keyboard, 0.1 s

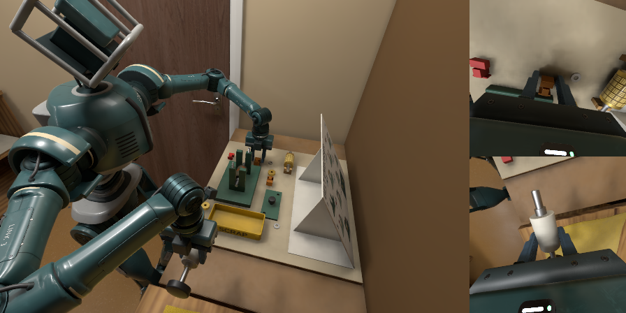R -88 539 303, 0 100 0, 96 0 -26, 39. L 114 680 835, 0 100 0, 96 0 -26, 34. Base. Camera 715, 1 63 78, 100 -2 0

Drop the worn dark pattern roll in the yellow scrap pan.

R> x8 L> r11 s1
